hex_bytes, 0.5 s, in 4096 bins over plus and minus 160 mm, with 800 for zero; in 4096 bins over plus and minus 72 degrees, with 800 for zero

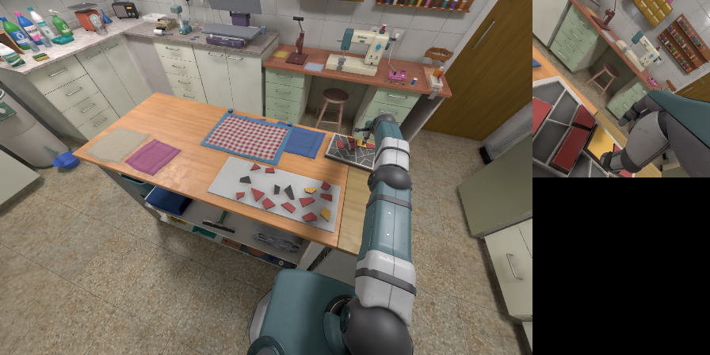R 508 663 754, 9 99 10, 32 -13 94, 32, tips 15 14 125, 15 80 126, 7 43 74. Base. Head 19 53. Camera 733, 0 80 60, 100 0 0

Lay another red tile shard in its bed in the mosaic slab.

A955697538098317D0C078018358017FF7AB800800800800800800800800800
